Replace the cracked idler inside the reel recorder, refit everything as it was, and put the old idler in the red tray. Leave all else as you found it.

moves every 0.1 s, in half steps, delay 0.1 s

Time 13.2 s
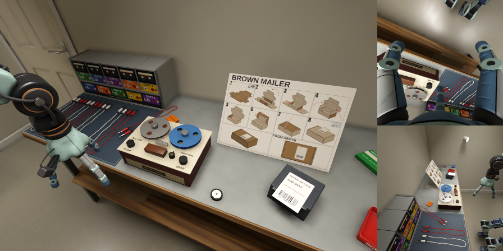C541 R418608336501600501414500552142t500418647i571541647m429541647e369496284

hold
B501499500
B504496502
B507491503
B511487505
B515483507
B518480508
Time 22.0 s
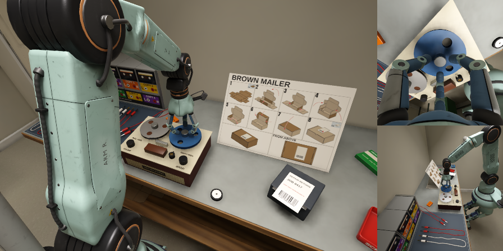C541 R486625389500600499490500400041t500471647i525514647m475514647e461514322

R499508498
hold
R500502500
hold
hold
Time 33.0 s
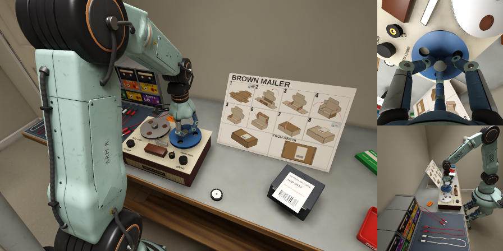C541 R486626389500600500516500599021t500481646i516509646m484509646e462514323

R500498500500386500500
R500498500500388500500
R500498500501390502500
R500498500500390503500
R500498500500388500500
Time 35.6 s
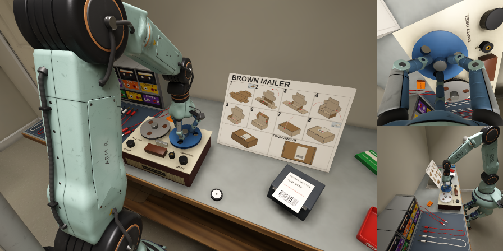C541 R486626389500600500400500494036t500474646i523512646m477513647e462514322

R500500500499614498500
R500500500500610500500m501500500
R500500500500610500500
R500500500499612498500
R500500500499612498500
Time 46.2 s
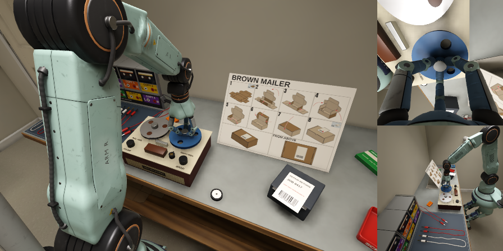C541 R486626389500600500584500554021t500481646i516509646m484509646e461514322

R500498500500382503500
R500498500501386502500
R500498500501384502500
R500498500500386500500
R500498500500386500500
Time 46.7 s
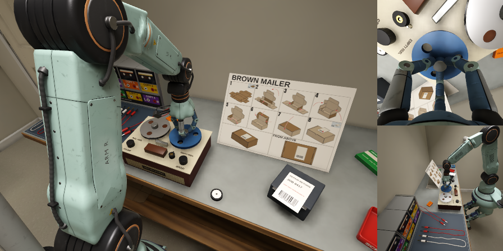C541 R486626389500600500491500600021t500481646i516509646m484509646e462514322

R500498500500386500500
R502498499501386502500
R502496499501384502500
R500496500500384500500t500520489m525487484
R500498500500384500500
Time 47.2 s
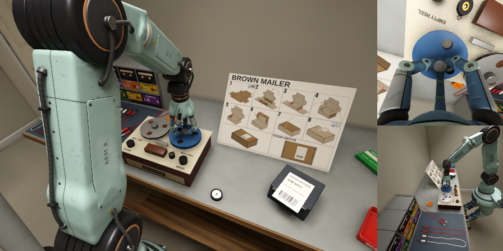C541 R486625389500600500408500540021t500481646i516509646m484509646e461514322

R500498500500384500500
R500498500500386500500
R500496500500384500500
R500496500500384500500
R500498500501392502500
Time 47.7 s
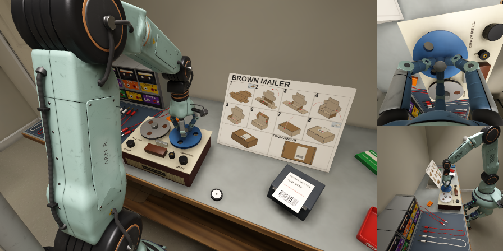C541 R486624389500600500422500437021t500481645i516509646m484510646e461514322

R500498500500432503500
R500500500500478500500
R500500500
R499500498500500500500t500519490i474486483m524485484
hold
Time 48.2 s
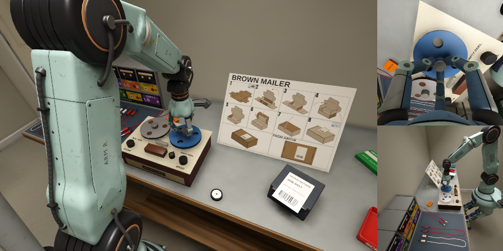C541 R486624389500600500444500417021t500481645i516509646m484509646e461514322

R500500500
R500496500
R501484502
R502472503500506500500
R508476519500528500500
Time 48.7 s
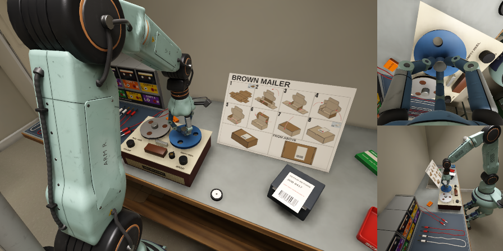C541 R486621389500600500443500418021t500481645i516509646m484509646e461513320

R515490534499554498500
R521502552499578498500
R527508563500596500500
R527514566500602500500
R528516567500606500500
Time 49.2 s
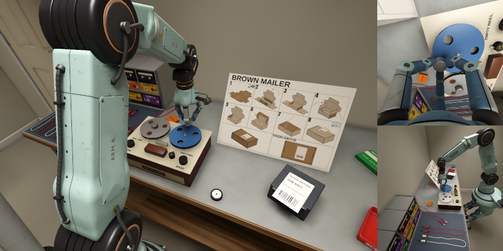C541 R492621403499600500403499478021t500481645i516509646m484509646e465519332

R528518567500604497500
R528522564500602497500
R527524566502604499500
R527526563502604499500
R528530564502604499500
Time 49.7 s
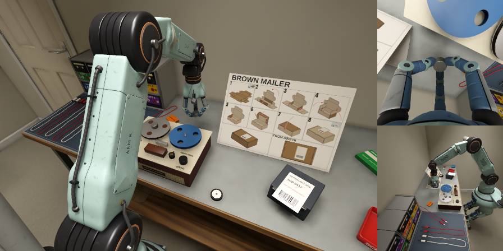C541 R499627421500600500427500568021t500481645i516509646m484509646e471531347

R527534563500600500500
R526540561500596500500m525487484
R525550560500594497500
R522560549500580497500
R516568536502558499500
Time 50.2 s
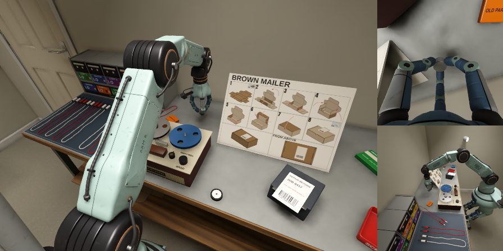C541 R506639437500600499505501600021t500481645i516509646m484509646e477549361

R507568518502532499500
R502564506
R500548500
R500530497
R500512500
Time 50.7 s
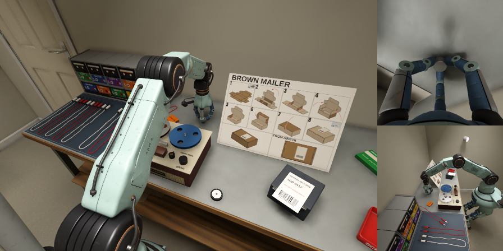C541 R507653440500600500519500598021t500481645i516509646m484509646e478557365

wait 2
Rt500510495i486492493m513493494
R500502500t500501500i499500500m501500500
R499500498t500498500i502501500m498501500
R499496498t500496500i503502500m497502500
R500474500t500492500i508505500m493504500
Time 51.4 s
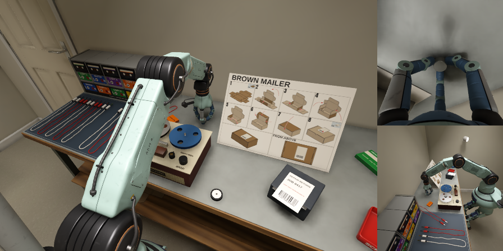C541 R507653440500600500519500598026t500478646i518510647m482510646e478557365

R497446500500504500500t500491500i508505500m492504500
R485428491500522500500t500495500i505503500m494503500
R468424479500544500500
R451430468500568500500
R436440459500588500500t500501501
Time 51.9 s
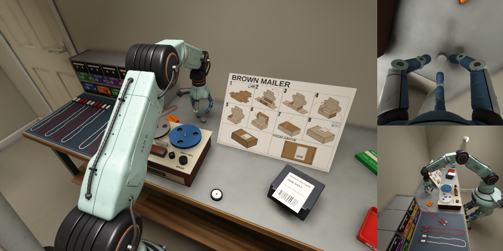C541 R500636435500600500548500588042t500471646i525514647m475514646e474544358

R430450454500598500500
R430460454497600500500
R428464452497606500500
R427470451498606501500
R424472450500606500500
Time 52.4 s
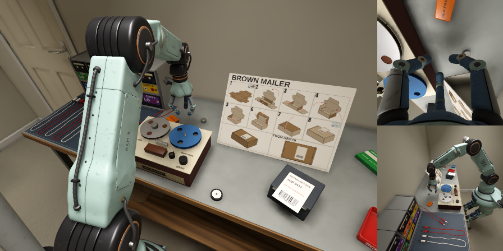C541 R481625422500600500599500511042t500471647i525514647m475514646e464528345

R426476452500604500500
R426480452498608501500
R427482453498606501500
R431486455497600500500
R436492459499590498500
